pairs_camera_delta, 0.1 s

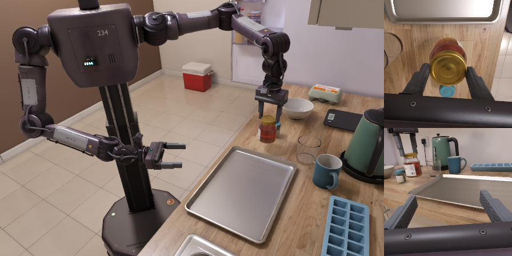R -42 101 967, 99 0 -11, -10 53 -84, 100. L 303 -41 1031, 7 84 53, -79 -28 54, 58. Camera 684, -7 -84 -53

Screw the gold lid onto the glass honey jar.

R: position x=+0 y=-1 z=+1 rotation rx=+0.0 ry=+0.0 rz=-0.1 | L: position x=+30 y=+23 z=+0 rotation rx=-0.2 ry=-3.4 rz=-2.1 grip=-10
